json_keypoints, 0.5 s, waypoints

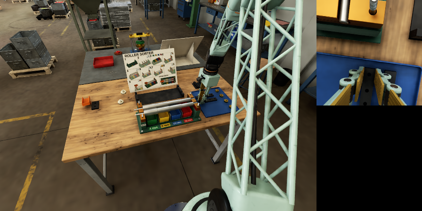R 718 -325 30, 0 0 -100, 100 -1 0, 27. Base. Head -15 45. Camera 59 189 738, 68 -18 -71, -26 -97 0
{"arm": {"points": [718.4, -325.5, 149.9, 694.7, -324.9, 29.9, 741.8, -325.5, 29.9]}, "base": [0.0, 0.0, 0.000], "head": [-0.260, 0.785]}

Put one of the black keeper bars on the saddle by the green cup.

{"arm": {"points": [705.3, -275.6, 289.0, 686.2, -278.6, 169.1, 723.6, -273.0, 168.9]}, "head": [-0.262, 0.785]}
